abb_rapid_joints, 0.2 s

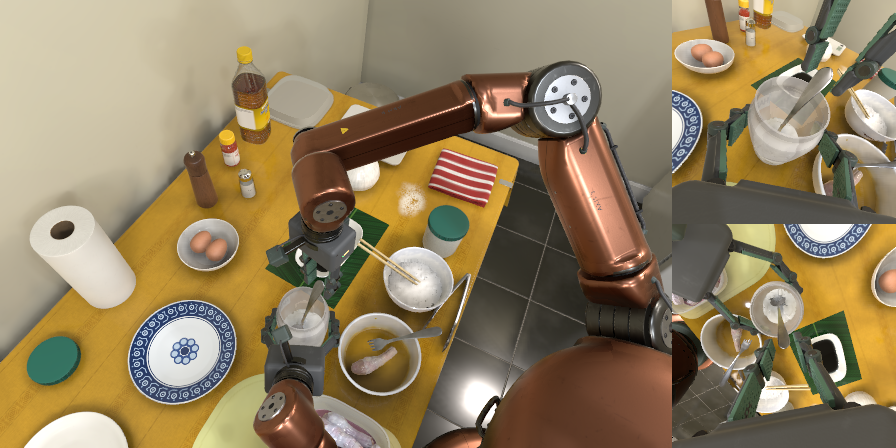R joints 145 55 -123 87 -45 75 -36, 622 -103 185, 0 2 -100, 98 -22 -1, 35. L joints 104 66 -94 129 45 -22 53, 633 -54 99, 34 -74 -57, -91 -42 1, 99. Torso joints 171. Camera 452 228 928, 23 -51 -83, -89 -46 4
T_ROB_R: MoveAbsJ [145.1,55.3,-123.0,87.0,-45.4,75.5,-36.2], vmax, fine, tool0;
T_ROB_R: g_MoveTo 34.9;
T_ROB_L: MoveAbsJ [104.0,66.2,-94.0,128.9,45.5,-22.4,52.7], vmax, fine, tool0;
T_ROB_L: g_MoveTo 98.8;
Set_torso [170.6];

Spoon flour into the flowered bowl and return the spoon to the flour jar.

T_ROB_R: MoveAbsJ [145.1,50.5,-122.4,83.2,-47.5,81.6,-35.0], vmax, fine, tool0;
T_ROB_L: MoveAbsJ [104.0,66.3,-94.1,128.9,45.4,-22.5,52.6], vmax, fine, tool0;
T_ROB_L: g_MoveTo 91.8;
